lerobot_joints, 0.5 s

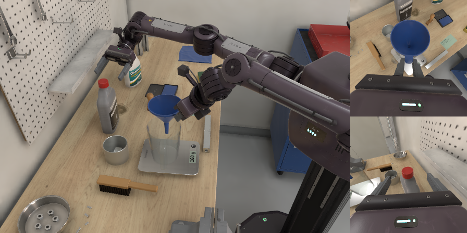R joints 125 77 -138 22 -61 82 -148, 461 -721 1133, 82 43 -38, 47 -88 0, 100. L joints 121 -15 -92 70 -51 25 -70, 409 -321 1164, 6 -57 -82, -99 -11 0, 21. Torso joints 730. Camera 833 223 1739, -45 -62 -64, -81 59 0
{"right_j1.pos": 125.2, "right_j2.pos": 76.9, "right_j3.pos": -138.5, "right_j4.pos": 22.5, "right_j5.pos": -60.7, "right_j6.pos": 82.4, "right_j7.pos": -148.1, "right_grip.pos": 91, "left_j1.pos": 120.6, "left_j2.pos": -15.1, "left_j3.pos": -92.4, "left_j4.pos": 70.2, "left_j5.pos": -51.4, "left_j6.pos": 25.0, "left_j7.pos": -70.3, "left_grip.pos": 19, "t1.pos": 729.7}

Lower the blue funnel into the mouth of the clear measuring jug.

{"right_j1.pos": 125.3, "right_j2.pos": 76.9, "right_j3.pos": -138.4, "right_j4.pos": 22.6, "right_j5.pos": -61.0, "right_j6.pos": 82.3, "right_j7.pos": -148.4, "right_grip.pos": 91, "left_j1.pos": 112.5, "left_j2.pos": -16.0, "left_j3.pos": -97.4, "left_j4.pos": 73.3, "left_j5.pos": -46.0, "left_j6.pos": 16.5, "left_j7.pos": -70.5, "left_grip.pos": 0, "t1.pos": 729.8}
